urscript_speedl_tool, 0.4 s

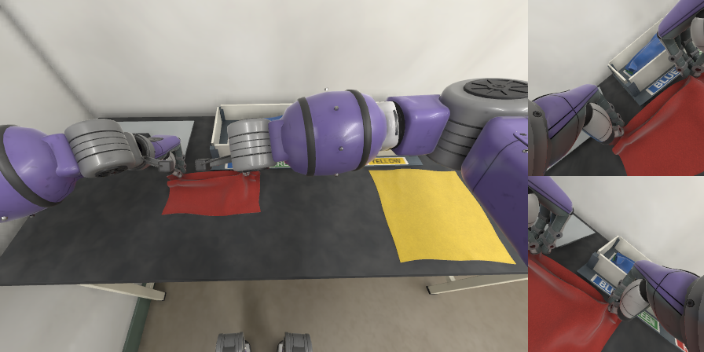R -46 411 319, -1 100 3, -12 -3 99, 0, tips 16 35 123, 21 47 124, 4 44 124, -12 47 122. L -215 411 314, 0 100 3, -8 3 -100, 0, tips 15 -36 123, 22 -49 125, 5 -45 124, -13 -47 122. Base. Head 0 54. Camera 471, 0 81 58, 100 0 0

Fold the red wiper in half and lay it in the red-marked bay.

speedl(in_tool([-0.001, -0.007, -0.072, -0.02, 0.00, 0.00]), a=5) # right
rq_move(255) # right
set_thumb([0.000, 0.000, 0.000]) # right
set_index([0.000, 0.000, 0.000]) # right
set_middle([0.000, 0.000, 0.000]) # right
set_ring([0.000, 0.000, 0.000]) # right
speedl(in_tool([0.000, 0.007, -0.072, 0.02, 0.00, 0.00]), a=5) # left
rq_move(255) # left
set_thumb([0.000, 0.000, 0.000]) # left
set_index([0.000, 0.000, 0.000]) # left
set_middle([0.000, 0.000, 0.000]) # left
set_ring([0.000, 0.000, 0.000]) # left
set_base([0.000, 0.000, 0.000])
set_head([0.00, 0.00])
